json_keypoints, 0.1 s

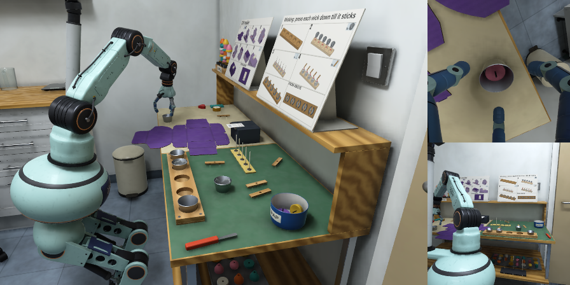R 313 521 69, -9 15 -98, -49 85 17, 87, tips 0 -51 147, 44 25 147, -45 26 146. Base. Camera 249 -1063 503, 19 91 -38, 98 -21 -1
{"arm": {"points": [323.7, 502.9, 187.6, 338.7, 475.0, 60.1, 286.5, 566.1, 78.7], "thumb": [0.0, -51.1, 147.0], "index": [44.5, 25.4, 146.5], "middle": [-44.7, 25.9, 146.2]}, "base": [0.0, 0.0, 0.000]}

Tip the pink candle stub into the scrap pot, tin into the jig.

{"arm": {"points": [326.6, 506.9, 181.6, 341.9, 478.8, 54.0, 289.2, 570.7, 72.8], "index": [44.8, 25.7, 146.6], "middle": [-45.0, 26.1, 146.2]}, "base": [0.0, 0.2, 0.000]}
